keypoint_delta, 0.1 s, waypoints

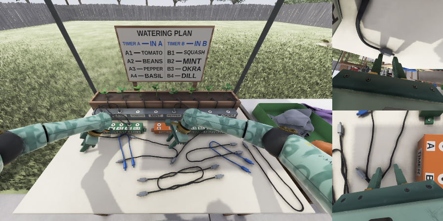R 20 543 320, -47 87 -12, -27 -2 96, 34. L -443 547 301, -66 70 -27, 38 -1 -93, 28. Base. Head 0 43. Camera 573, 0 68 73, 100 0 0

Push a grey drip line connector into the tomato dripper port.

R530428498516513518532513521 L499500500502501499502501499 B500500500 E498500
